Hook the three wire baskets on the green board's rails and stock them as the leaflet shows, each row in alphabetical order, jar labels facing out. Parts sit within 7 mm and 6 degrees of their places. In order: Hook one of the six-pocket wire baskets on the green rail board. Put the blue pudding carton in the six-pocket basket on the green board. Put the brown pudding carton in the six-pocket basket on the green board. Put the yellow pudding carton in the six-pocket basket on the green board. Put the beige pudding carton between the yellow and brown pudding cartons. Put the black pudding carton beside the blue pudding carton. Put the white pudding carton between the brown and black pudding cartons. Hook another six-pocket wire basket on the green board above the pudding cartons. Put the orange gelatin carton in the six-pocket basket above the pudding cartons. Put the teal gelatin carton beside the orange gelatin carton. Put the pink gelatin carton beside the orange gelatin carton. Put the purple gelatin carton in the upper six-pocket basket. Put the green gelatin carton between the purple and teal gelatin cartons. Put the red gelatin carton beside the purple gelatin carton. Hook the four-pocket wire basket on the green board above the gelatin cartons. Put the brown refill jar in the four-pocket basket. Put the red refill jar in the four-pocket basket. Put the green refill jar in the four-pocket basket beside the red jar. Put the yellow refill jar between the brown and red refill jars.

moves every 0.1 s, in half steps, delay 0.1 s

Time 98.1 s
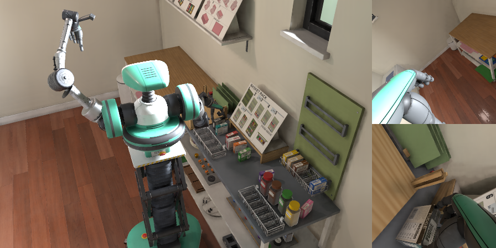C536 R542859759518592464589500546059t515497625i515598626m507543574r490541566l478540559e509804679 L349681691500600500532500405096t515512623i521394624m504394625r487393622l472396602e347685601

Rt501519501i501482502m500500497
R500500500m500500497r500500497l501500497
Rm500500497r500500497
R500490500m500500497l500500498
R500472500m500500497r500500497l500500498
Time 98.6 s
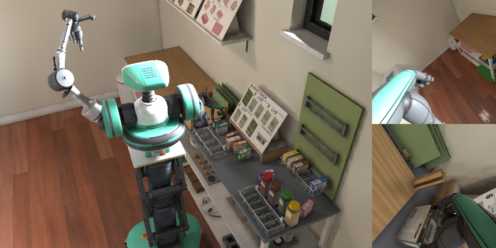C536 R542859759518592464589500546056t515499625i515596626m507544570r490540561l479540556e509804679 L349681691500600500532500405096t515512623i521394624m504394625r487393622l472396602e347685601

R502450498
R505432492m500500497r500501497l500501498
R511426475
R519428454m500500497l500501498
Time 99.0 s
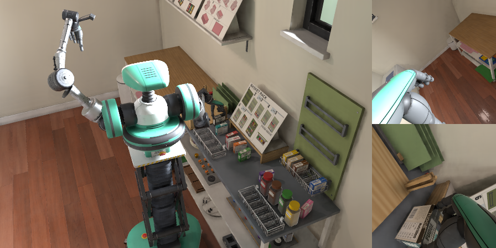C536 R543850758518592465589500546056t515499625i515596626m507544566r490541558l479540553e510805677 L349681691500600500532500405096t515512623i521394624m504394625r487393622l472396602e347685601

R530436433m500501498r500501499
R537444418498502500500e539518436
R542454408e540516428
R545462404498502498500r499501499l500501499e535514423
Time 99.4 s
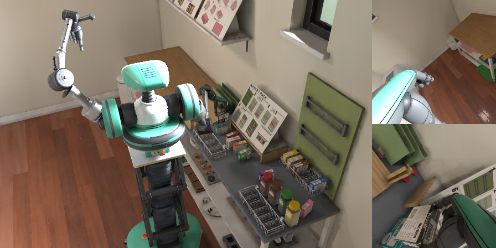C536 R548836745518592465589500546056t515499625i515596626m507544563r490542557l478541551e516809666 L349681691500600500532500405096t515512623i521394624m504394625r487393622l472396602e347685601

R547470403e529510419
R547476403498502500500e523506418
R549478403e517502417
R551480403500504500500e513500419
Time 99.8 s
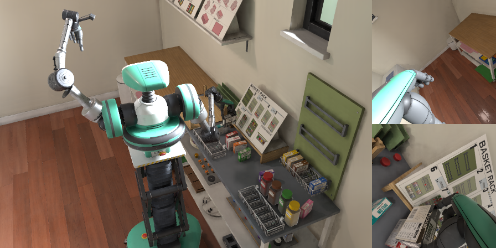C536 R558830725518592465589500545057t515499625i515596626m507545563r490543556l478542551e523811649 L349681691500600500532500405096t515512623i521394624m504394625r487393622l472396602e347685601

R555482404
R555484405
R555482405
R555482405498502498500
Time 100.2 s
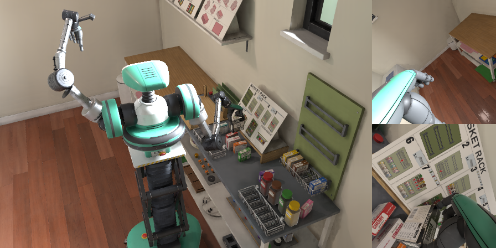C536 R569826704517592465590500544057t515499625i515596626m507545563r490543556l478542551e524811631 L349681691500600500532500405096t515512623i521394624m504394625r487393622l472396602e347685601

R557484406e494482427
R555484405e492480429
R555482405e485480434
R553484405500502498500e481482439
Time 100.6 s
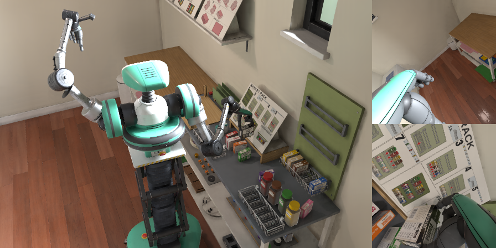C536 R581823684517592465590500543057t515499625i515596626m507545563r490543556l478542551e522808616 L349681691500600500532500405096t515512623i521394624m504394625r487393622l472396602e347685601

R549484403e478478441
R545484400498502500500
R543482400
R541484400500502498500e481462437
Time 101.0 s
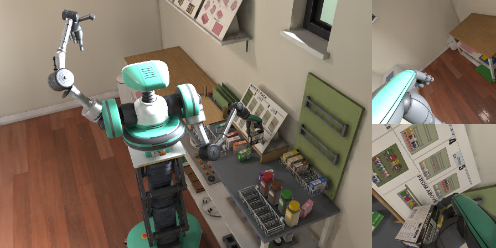C536 R592820664517592464590500543057t515499625i515596626m507545563r490543556l478542551e518803603 L349681691500600500532500405096t515512623i521394624m504394625r487393622l472396602e347685601

R538484398e477460439
R536482397500502498500
R532482397
R530482397500502500500e467496486
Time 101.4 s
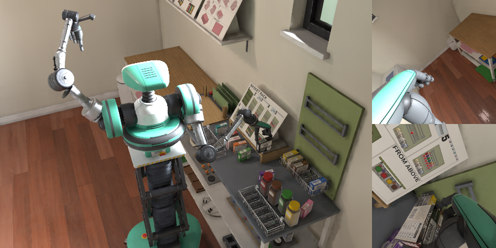C536 R601817642517592464591499542057t515499625i515596626m507545563r490543556l478542551e513796591 L349681691500600500532500405096t515512623i521394624m504394625r487393622l472396602e347685601

R530484395e470522515
R532486397500502500500e481532530
R538488398e496530534
R541490400498502498500e516526536
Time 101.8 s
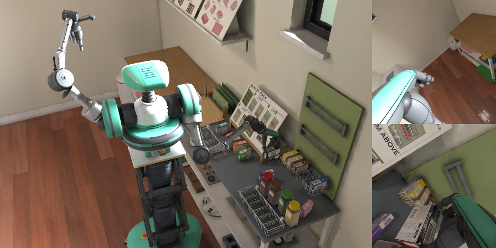C536 R607814619517592465591499541057t515499625i515596626m507545563r490543556l478542551e507798592 L349681691500600500532500405096t515512623i521394624m504394625r487393622l472396602e347685601

R549494403e534522540
R558498410498502500500e549508528
R571502421500502500500e560484507
R584508435e565470495
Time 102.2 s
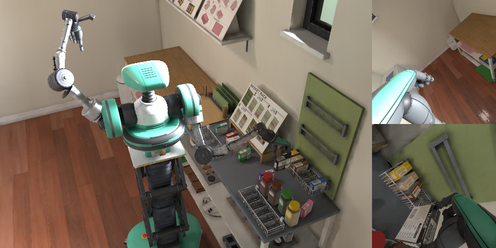C536 R618813599517592465592498540057t515499625i515596626m507545563r490543556l478542551e513802599 L349681691500600500532500405096t515512623i521394624m504394625r487393622l472396602e347685601

R593514456498502498500e570466500
R599524481e575466510
R596528505e574468522
R588530524
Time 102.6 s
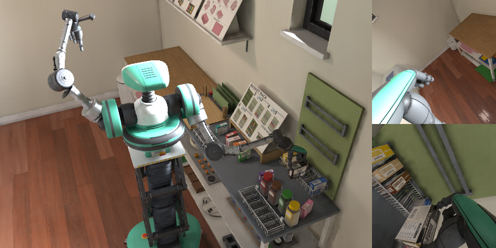C536 R637817588516592465592499539057t515499625i515596626m507545563r490543556l478542551e529795599 L349681691500600500532500405096t515512623i521394624m504394625r487393622l472396602e347685601

R573526532
R555520528
R536510520
hold
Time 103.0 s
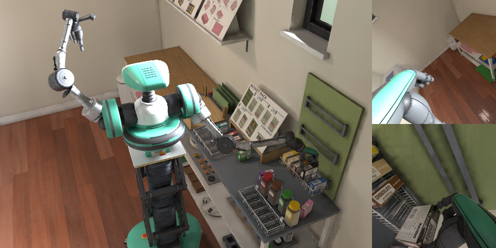C536 R653823593516592465592499539057t515499625i515596626m507545563r490543556l478542551e541789605 L349681691500600500532500405096t515512623i521394624m504394625r487393622l472396602e347685601

R504498504
hold
hold
R509506507
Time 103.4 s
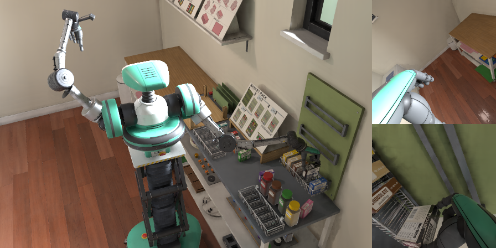C536 R655824594517592464592498539057t515499625i515596626m507545563r490543556l478542551e543788606 L349681691500600500532500405096t515512623i521394624m504394625r487393622l472396602e347685601

R521516512
R523528515500498498500
R519538512498498498500
R509548507
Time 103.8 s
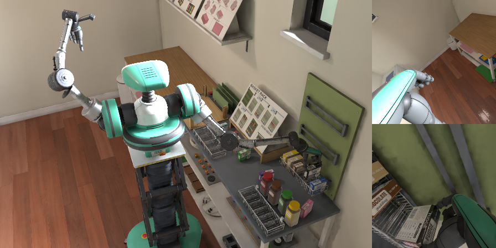C536 R658827596517592465592498539057t515499625i515596626m507545563r490543556l478542551e545787608 L349681691500600500532500405096t515512623i521394624m504394625r487393622l472396602e347685601

R502550504
R498548500
R500540500
R500530500
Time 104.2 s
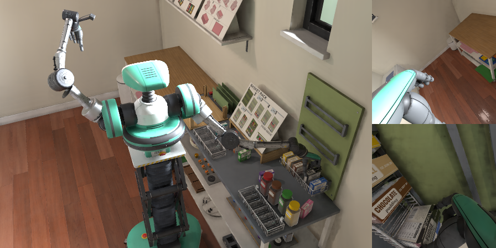C536 R659838597518592464592498539057t515499625i515596626m507545563r490543556l478542551e547788611 L349681691500600500532500405096t515512623i521394624m504394625r487393622l472396602e347685601

R500522500
R500512500
hold
R498498500
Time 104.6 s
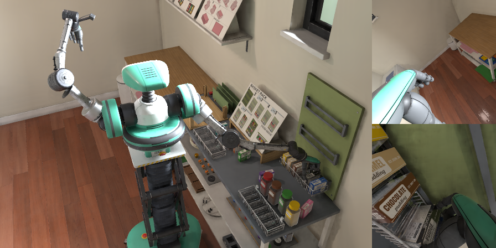C536 R660843597518592464592498539057t515499625i515596626m507545563r490543556l478542551e547787612 L349681691500600500532500405096t515512623i521394624m504394625r487393622l472396602e347685601

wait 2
R500500500t501514501i500488501
Rt500505501i500496501
Rt500499500i500501500
Rt500499500i500501500
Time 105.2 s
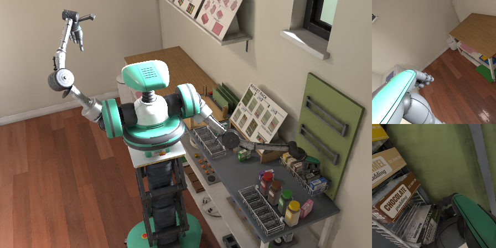C536 R659843597518592464592498539059t515498625i515598626m507545563r490543556l478542551e547788612 L349681691500600500532500405096t515512623i521394624m504394625r487393622l472396602e347685601

Rt500498500i500501500
Rt500498500i500501500
Rt500495499i500503499m500500502r500499501l500499501
Rt500495499i500504499m500499506r501497503
Rm500498507r500498506l501498505
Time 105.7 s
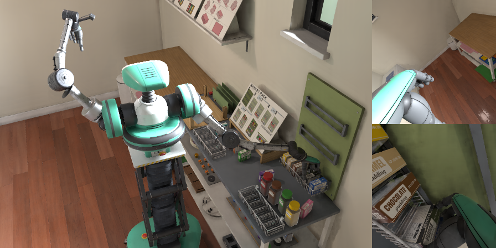C536 R659843597518591464592497539063t515494624i515600625m507545564r490542556l478542551e547788612 L349681691500600500532500405096t515512623i521394624m504394625r487393622l472396602e347685601

Rm500499507l501499504
Rt500499500m500500505r500500503l501499506
Rr500500502
R500496500r500500502l501499503
